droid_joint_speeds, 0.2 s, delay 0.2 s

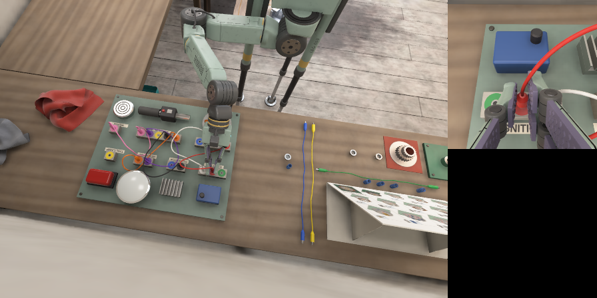R joints 93 90 -77 121 -107 64 35, 738 -226 71, 70 -2 -72, -3 -100 0, 11. Torso joints 566. Base. Camera 932 -192 772, -35 -1 -94, -12 99 4

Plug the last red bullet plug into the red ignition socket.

[0.03, -0.07, -0.05, -0.07, 0.14, -0.11, -0.39, 0.96, 0.000, 0.000, 0.000, 0.00]
